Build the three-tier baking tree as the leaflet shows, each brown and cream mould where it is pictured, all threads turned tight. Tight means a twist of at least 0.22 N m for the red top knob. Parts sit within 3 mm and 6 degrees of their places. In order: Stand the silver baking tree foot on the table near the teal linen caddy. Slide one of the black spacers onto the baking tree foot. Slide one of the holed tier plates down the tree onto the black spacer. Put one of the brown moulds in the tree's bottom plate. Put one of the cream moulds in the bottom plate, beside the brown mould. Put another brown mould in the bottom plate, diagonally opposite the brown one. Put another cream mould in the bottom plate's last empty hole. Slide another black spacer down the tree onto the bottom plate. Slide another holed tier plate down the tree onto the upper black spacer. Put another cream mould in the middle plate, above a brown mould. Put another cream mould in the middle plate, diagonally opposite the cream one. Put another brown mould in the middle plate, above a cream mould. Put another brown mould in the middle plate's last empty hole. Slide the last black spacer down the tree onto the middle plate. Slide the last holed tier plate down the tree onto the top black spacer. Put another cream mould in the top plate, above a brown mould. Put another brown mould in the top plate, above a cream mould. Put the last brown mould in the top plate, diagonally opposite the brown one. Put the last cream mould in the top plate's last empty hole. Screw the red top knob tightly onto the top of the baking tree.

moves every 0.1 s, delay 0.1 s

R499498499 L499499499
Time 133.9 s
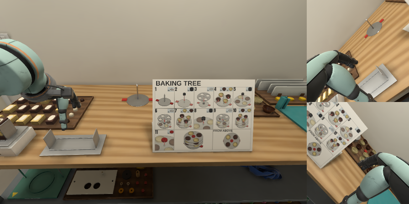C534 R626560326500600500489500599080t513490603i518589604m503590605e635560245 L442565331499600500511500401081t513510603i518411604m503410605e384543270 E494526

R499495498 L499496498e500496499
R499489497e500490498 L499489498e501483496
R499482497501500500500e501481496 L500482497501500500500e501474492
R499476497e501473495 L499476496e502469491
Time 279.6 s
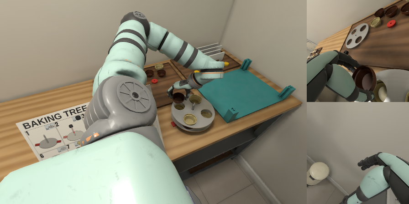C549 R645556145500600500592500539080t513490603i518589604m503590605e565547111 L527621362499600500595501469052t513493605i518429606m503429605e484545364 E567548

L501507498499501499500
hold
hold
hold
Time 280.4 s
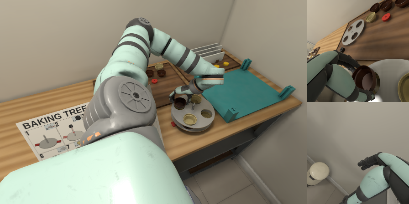C549 R645556145500600500592500539080t513490603i518589604m503590605e565547111 L528627361500600497595499468052t513493605i518429606m503428605e487549364 E567548

L499507500500500500500t500498500i500501500m500501500
Lt500501500i500499500m500499500
Lt500501500i500499500
Lt500502500i500498500m500498500
Lt500502500i500497500m500497500
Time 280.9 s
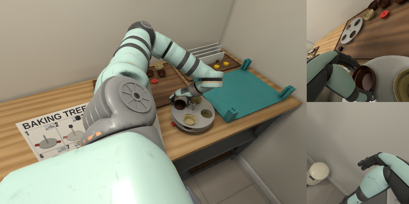C549 R645556145500600500592500539080t513490603i518589604m503590605e565547111 L528630361500600497595499468055t513495605i518427606m503427605e488551364 E567548

Lt500503500i500497500m500497500
Lm500497500
hold
Lt500501500i500499500
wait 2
L499493500
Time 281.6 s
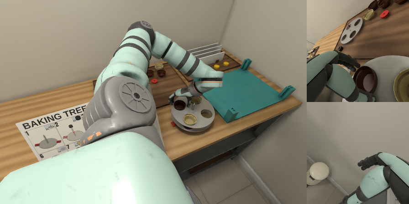C549 R645556145500600500592500539080t513490603i518589604m503590605e565547111 L528630361500600497595499468062t513498605i518424606m503423605e488551364 E567548

L498486502500501500500t500503500i500497500m500497500
L493482512500503500500
L487482524500506500500
L481490536500509500500
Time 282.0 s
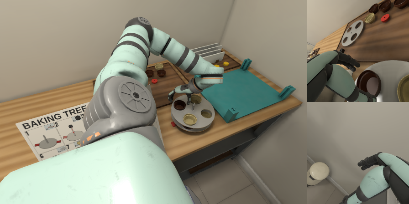C549 R645556145500600500592500539080t513490603i518589604m503590605e565547111 L527625363500600497594499466067t513500605i518421606m503421605e486547364 E567548

L477501543501511500500
L476507546501511500500
L476508547501512500500
L476508546501512500500
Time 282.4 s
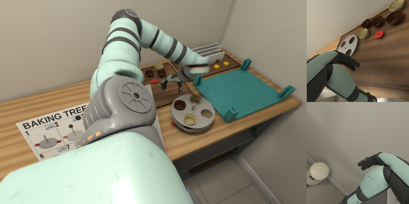C549 R645556145500600500592500539080t513490603i518589604m503590605e565547111 L518625381499600497588499453068t513501605i518421606m503421605e477543363 E567548

L476508546501512499500
L477508546501512499500
L476508546502512499500
L476508546502512499500
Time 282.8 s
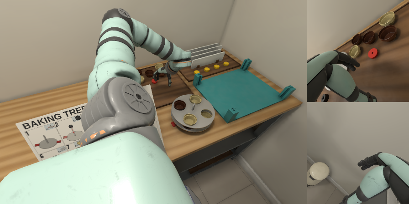C549 R645556145500600500592500539080t513490603i518589604m503590605e565547111 L508629401499600497578499438068t513501605i518421606m503421605e472542363 E567548

L476508546501512499500
L477508545501512499500
L477508544502511499500
L479507541502510499500
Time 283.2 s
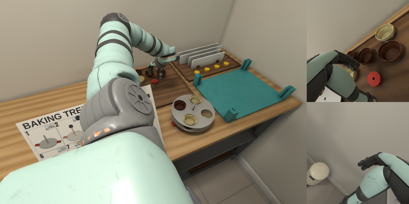C549 R645556145500600500592500539080t513490603i518589604m503590605e565547111 L498633421499600498566499425068t513501605i518421606m503421605e470545362 E567548

L482506535502509499500
L486504525502507500500
L491502515501504500500
L496500506
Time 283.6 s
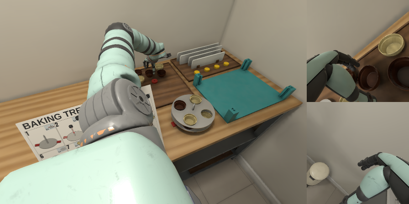C549 R645556145500600500592500539080t513490603i518589604m503590605e565547111 L490636437500600500555500417068t513501605i518421606m503421605e472552363 E567548

hold
hold
hold
L500505501
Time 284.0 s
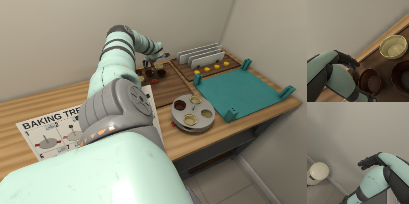C549 R645556145500600500592500539080t513490603i518589604m503590605e565547111 L489636439500600500554500416068t513501605i518421606m503421605e472553363 E567548

L500511502t500498500i500501500m500503500
L500513501t500495500i500503500m500505500
L499511500m500505500
L499506500t500496500i500503500m500505500
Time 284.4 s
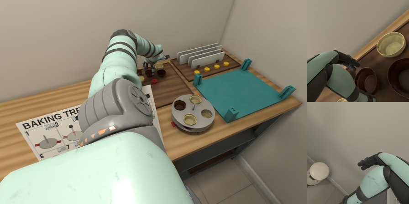C549 R645556145500600500592500539080t513490603i518589604m503590605e565547111 L490641439500600500554500416064t513499605i518422606m503423605e474557363 E567548

Lt500496500i500503500m500505500
Lt500496500m500505500
Lt500496500i500503500m500505500
Lt500501500i500503500m501500500
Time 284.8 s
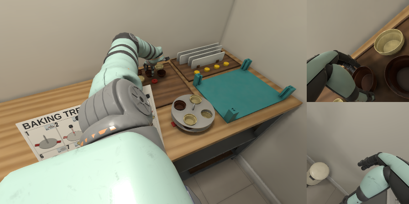C549 R645556145500600500592500539080t513490603i518589604m503590605e565547111 L490643439500600500554500416056t513495605i518426606m503428605e475559363 E567548

Lm500499500
Li500503500
Li500503500
L499497499i500503500
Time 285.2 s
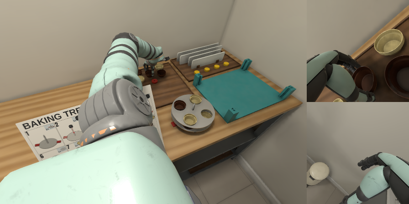C549 R645556145500600500592500539080t513490603i518589604m503590605e565547111 L490643439500600500554500416055t513496605i518428606m503428605e475559363 E567548

L499491499t500497500i500500499m500501500
L500484498t500492500i500502500m500502500
L505474492
L510465485500501500500t500493500i500505500m500503500
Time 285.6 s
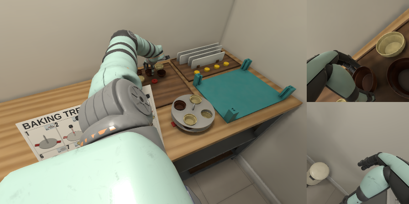C549 R645556145500600500592500539080t513490603i518589604m503590605e565547111 L490640439500600500554500416054t513495605i518429605m503428605e474556363 E567548

L518464474m500504500
L524470464
L528477460
L531483458m500503499
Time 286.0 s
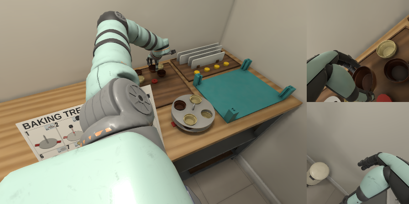C549 R645556145500600500592500539080t513490603i518589604m503590605e565547111 L498626429500600501553501415052t513494605i518430605m503429606e468542362 E567548

L531486457499501500500
L531487457
L531487457
L532487456
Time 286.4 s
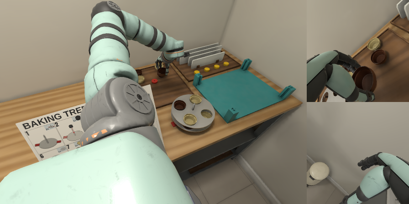C549 R645556145500600500592500539080t513490603i518589604m503590605e565547111 L511619411500600501552501415052t513494605i518430605m503429605e467537361 E567548

L532488456e514499503
L531488457499501500500
L532487456
L531488456
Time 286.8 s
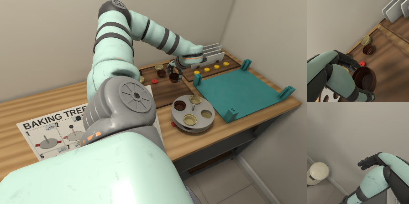C549 R645557145500600500592500539080t513490603i518589604m503590605e565548111 L526615392500600501552501414052t513494605i518430605m503429605e472537362 E567548

L531488456
L531488456
L532491456499501500500
L532496456e543501497
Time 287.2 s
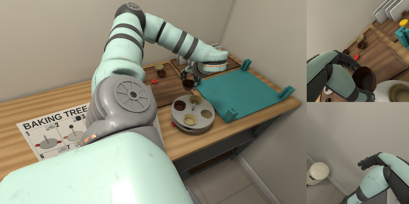C549 R645557145500600500592500539080t513490603i518589604m503590605e565548111 L540610373500600501551501414052t513494605i518430605m503429605e484540363 E567548

Re499500500 L531504457e548498494
L528513460e549501491
L521525470499501500500e542506490
L514531481
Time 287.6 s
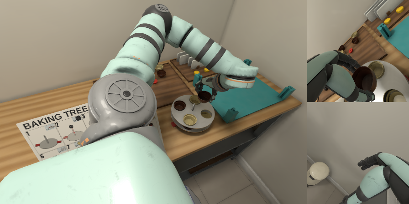C549 R645557145500600500592500539080t513490603i518589604m503590605e565548111 L553612354500600501551501414052t513494605i518430605m503429605e503540361 E567548

L506527490
L500516497
L498508500500500499500e503504499
Le502499499
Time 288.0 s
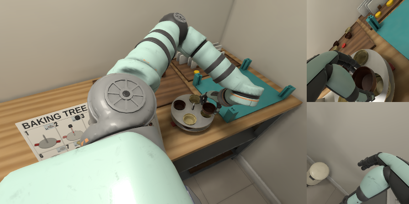C549 R645556145500600500592500539080t513490603i518589604m503590605e564547111 L557623349499600500550500413052t513494605i518430605m503429605e512545359 E567548

hold
hold
L499502501499500500500
L500505502499500501500
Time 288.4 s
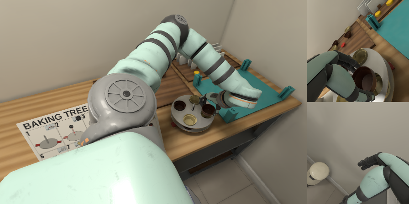C549 R645557145500600500592500539080t513490603i518589604m503590605e565548111 L558624349500600500550500414052t513494605i518430605m503429605e513545359 E567548

L500509502499500501500t501493500i499504500
L499511501
L498510501
L498507501500500500500t500495500i500503500m500502500
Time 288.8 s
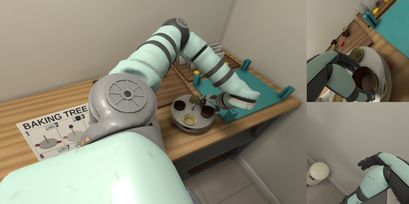C549 R645557145500600500592500539080t513490603i518589604m503590605e565548111 L558628349499600499550499414052t513494605i518430605m503429605e513548358 E567548

L499503500t500498500i500501500m500501500
Lt500501500i500499500m500499500
Lt500501500i500499500m500499500
Lt500502500i500498500m500498500
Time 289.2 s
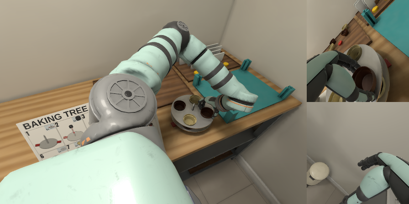C549 R645557145500600500592500539080t513490603i518589604m503590605e565548111 L558631349498600499550500414054t513495605i518429605m503429605e514550358 E567548

Lt500502500i500497500m500497500
Lt500504500i500496500m500496500
Lt500502500i500496500m500496500
hold
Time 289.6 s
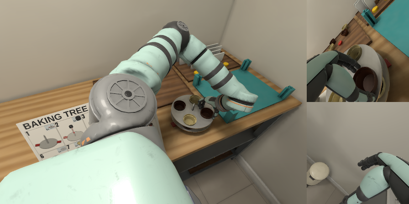C549 R645557145500600500592500539080t513490603i518589604m503590605e565548111 L558631349499600499550500414060t513498605i518426606m503426605e514549358 E567548

hold
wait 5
L498499501
hold
hold
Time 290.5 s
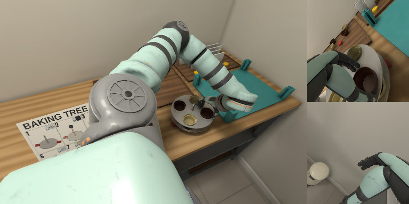C549 R645557145500600500592500539080t513490603i518589604m503590605e565548111 L558631350499600499550500414063t513499605i518423606m503423605e514549358 E567548

hold
L499492500
L498484501
L492475505500496500500
L483469510500492500500t500497500i500502500m500503500
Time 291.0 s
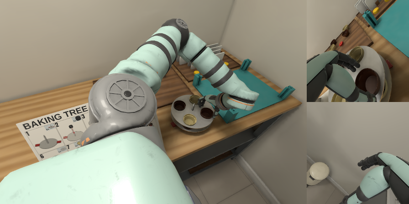C549 R645557145500600500592500539080t513490603i518589604m503590605e565548111 L558628350499600499550499413063t513499605i518423606m503423605e513547359 E567548

L474473516500488500500t500492500i500507500m500505500
L466482522500484500500t500490500i500510500
L462491525500482500500t500495500i500504500m500505500
L462496525500481501500t500496500i500504500m500505500
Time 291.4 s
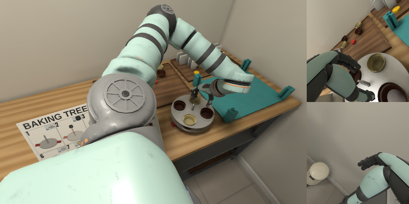C549 R645557145500600500592500539080t513490603i518589604m503590605e565548111 L547617356500600499565499424051t513492605i518430606m503427605e501540362 E567548

L462498524500481501500t500501500i500500499m500502500
L463499523500482500500t500496500i500504500
L462500523500482500500t499499500i500501500m500502500
L462500521500482500500t500497500i500502500m500502500
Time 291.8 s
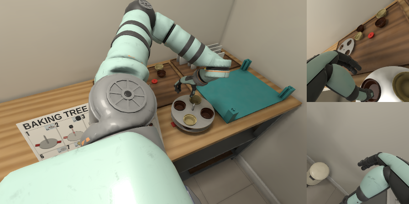C549 R645557145500600500592500539080t513490603i518589604m503590605e565548111 L531616367500600498583499445046t513490605i518433605m503431605e487537363 E567548

L462501518501482500500t500494499i500504499m500504499
L461502516501482501500t500499500i500499500m500501500
L460504513500482501500t500501500
L460506509500482500500
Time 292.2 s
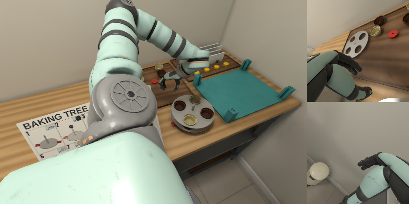C549 R645557145500600500592500539080t513490603i518589604m503590605e565548111 L514617375500600499595499470038t513485604i518436605m503434605e475535362 E567548

L460507505500482500500
L459507502500482500500
L458509499501482500500
L458511495501482501500
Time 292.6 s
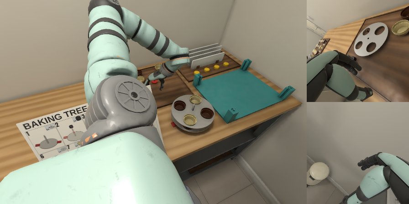C549 R645557145500600500592500539080t513490603i518589604m503590605e565547111 L497621378501600499600499498042t513487604i518433605m503433605e465533360 E567548

L457512493500482501500
L457513491500482500500
L457513490500482500500
L457513490500482500500
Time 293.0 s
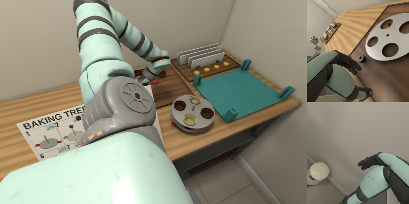C549 R645557145500600500592500539080t513490603i518589604m503590605e565547111 L478627375500600500597500526042t513487604i518433605m503433605e458530357 E567548

L457513490500482500500
L458513490500482500500
L461512491500483500500
L466510492500486500500
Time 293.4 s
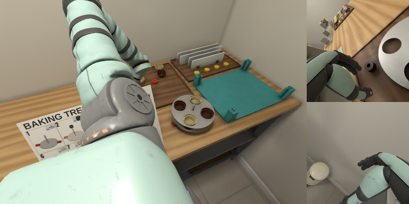C549 R645557145500600500592500539080t513490603i518589604m503590605e565547111 L460633370500600500586500551042t513487604i518433605m503433605e454528354 E567548

L475507495500490500500
L485504497500494500500
L493501498
hold
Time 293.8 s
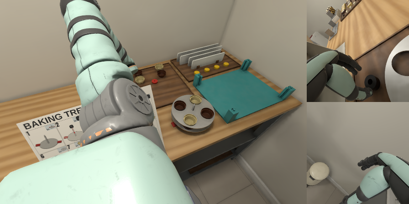C549 R645556145500600500592500539080t513490603i518589604m503590605e565547111 L449637368500600500576500565042t513487604i518433605m503433605e453528354 E567548

hold
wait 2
L501499499
hold
hold
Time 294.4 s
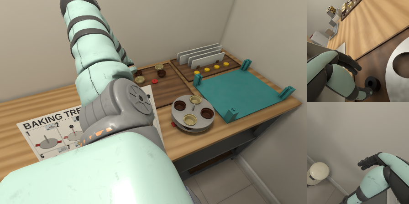C549 R645556145500600500592500539080t513490603i518589604m503590605e565547111 L448637368500600500576500565042t513487604i518433605m503433605e453528354 E567548

hold
L500503500
L500508500
L499514501
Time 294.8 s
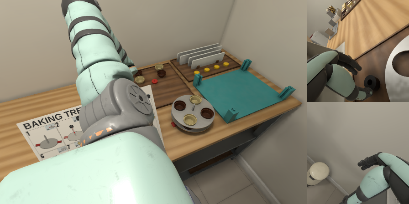C549 R645557145500600500592500539080t513490603i518589604m503590605e565547111 L448639368500600500576500565042t513487604i518433605m503433605e454529354 E567548

L499517501t500497500i500503500m500503500
L499514501t500495500i500505500m500505500
L500510500i500505500m500505500
Lt500496500i500505500m500505500
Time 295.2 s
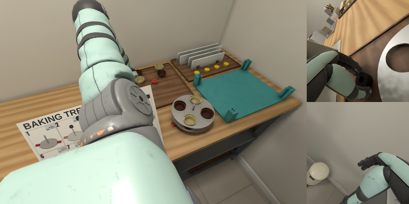C549 R645556145500600500592500539080t513490603i518589604m503590605e565547111 L448646368500600500576500565035t513484604i518437605m503437605e457534357 E567548

L500500499t500496500i500505500m500505500
Lt500496500i500505500m500505500
Lt500496500i500505500m500505500
Lt500499500i500501500m501500500
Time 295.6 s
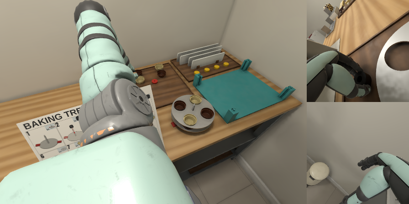C549 R645557145500600500592500539080t513490603i518589604m503590605e565547111 L448647368500600500576500565027t513481605i518442606m503442605e457535358 E567548

Lt500495499i500503499m500501499
L499498500t500493498i500503499
L499493500t500492498i500505499m500503499
L501485500
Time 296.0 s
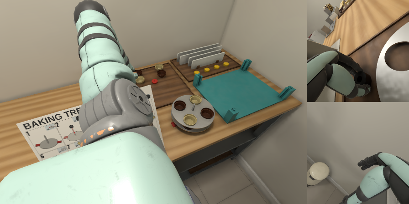C549 R645556145500600500592500539080t513490603i518589604m503590605e565547111 L448646368500600500576500565026t513481604i518442605m503442605e457535357 E567548

L507474501
L514465502500501500500
L526464505500503500500
L537468508500504500500
